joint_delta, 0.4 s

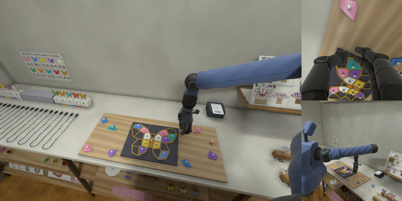R joints 102 59 -123 115 -66 -4 -32, 639 -404 74, 1 1 -100, -100 10 -1, 13, tips 0 -18 176, 15 17 178, -15 17 178. Torso joints 779. Head -17 38. Camera 139 -33 787, 75 -23 -62, -29 -96 0

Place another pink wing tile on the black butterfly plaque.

R498563508450483508470499t500500500i500501500m500500500 T502
